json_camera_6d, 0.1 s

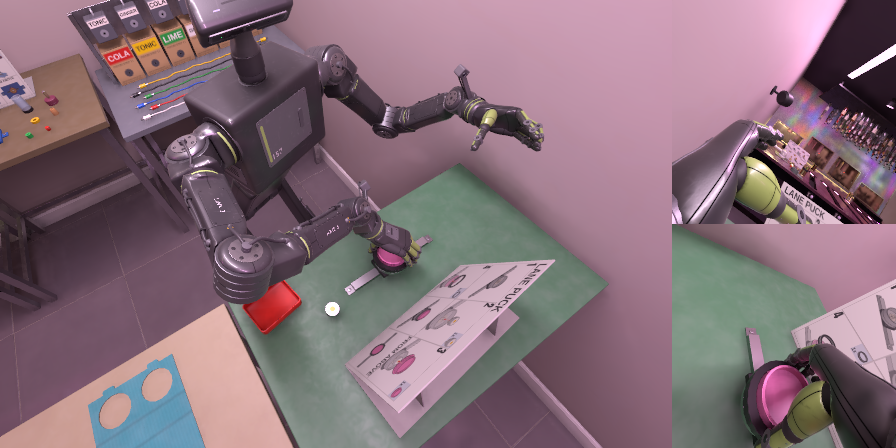R 154 75 901, 5 55 83, 99 6 -9, 96, tips 16 -11 123, 21 101 125, 3 102 125, -13 98 122, -28 92 108. L 362 -175 710, -26 82 -51, -87 3 50, 96, tips 15 12 123, 21 -106 124, 4 -106 125, -13 -107 122, -28 -104 102. Base. Camera 870, -6 -55 -83
{"right": {"position": [0.154, 0.075, 0.901], "rotation": [0.098, -0.832, 0.547, 0.994, 0.056, -0.093], "gripper": 0.096, "thumb": [0.016, -0.011, 0.123], "index": [0.021, 0.101, 0.125], "middle": [0.003, 0.102, 0.125], "ring": [-0.013, 0.098, 0.122], "little": [-0.028, 0.092, 0.108]}, "left": {"position": [0.362, -0.175, 0.710], "rotation": [-0.425, -0.577, -0.697, -0.866, 0.034, 0.500], "gripper": 0.096, "thumb": [0.015, 0.012, 0.123], "index": [0.021, -0.106, 0.124], "middle": [0.004, -0.106, 0.125], "ring": [-0.013, -0.107, 0.122], "little": [-0.028, -0.104, 0.102]}, "base": [0.000, 0.000, 0.000]}

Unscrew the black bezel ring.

{"right": {"position": [0.149, 0.077, 0.904], "rotation": [-0.264, -0.796, 0.545, 0.963, -0.247, 0.105], "gripper": 0.082, "thumb": [0.015, 0.032, 0.126], "index": [0.020, 0.077, 0.127], "middle": [0.004, 0.085, 0.125], "ring": [-0.012, 0.092, 0.122], "little": [-0.028, 0.092, 0.108]}, "left": {"position": [0.361, -0.175, 0.711], "rotation": [-0.426, -0.577, -0.697, -0.865, 0.035, 0.500], "gripper": 0.096, "thumb": [0.015, 0.012, 0.123], "index": [0.021, -0.106, 0.124], "middle": [0.004, -0.106, 0.125], "ring": [-0.013, -0.107, 0.122], "little": [-0.028, -0.104, 0.102]}, "base": [0.000, 0.000, 0.000]}
